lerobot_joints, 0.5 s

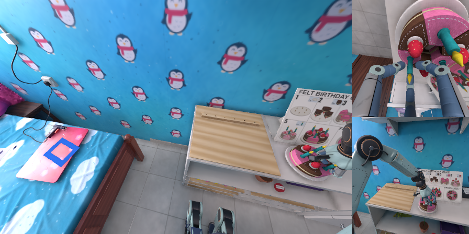R joints 38 18 107 -26 30 5, 360 -397 94, 4 -45 -89, 93 -30 20, 26, tips 0 -21 146, 18 11 146, -18 10 147. Torso joints 149. Base. Camera 59 226 615, 63 14 -77, 21 -98 0
{"j1.pos": 38.3, "j2.pos": 18.0, "j3.pos": 107.0, "j4.pos": -26.4, "j5.pos": 29.9, "j6.pos": 5.3, "grip.pos": 18, "thumb_x.pos": 0.0, "thumb_y.pos": -21.2, "thumb_z.pos": 146.3, "index_x.pos": 18.4, "index_y.pos": 10.7, "index_z.pos": 146.3, "middle_x.pos": -18.0, "middle_y.pos": 10.1, "middle_z.pos": 146.6, "t1.pos": 149.0, "forward.pos": 0.0, "left.pos": 0.0, "turn_left.pos": 0.0}

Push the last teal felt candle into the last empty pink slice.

{"j1.pos": 32.0, "j2.pos": 8.3, "j3.pos": 108.0, "j4.pos": -24.8, "j5.pos": 40.1, "j6.pos": 7.2, "grip.pos": 35, "thumb_x.pos": 0.0, "thumb_y.pos": -33.2, "thumb_z.pos": 146.3, "index_x.pos": 28.4, "index_y.pos": 16.7, "index_z.pos": 146.3, "middle_x.pos": -29.0, "middle_y.pos": 16.1, "middle_z.pos": 146.6, "t1.pos": 149.1, "forward.pos": 0.0, "left.pos": 0.2, "turn_left.pos": 0.0}
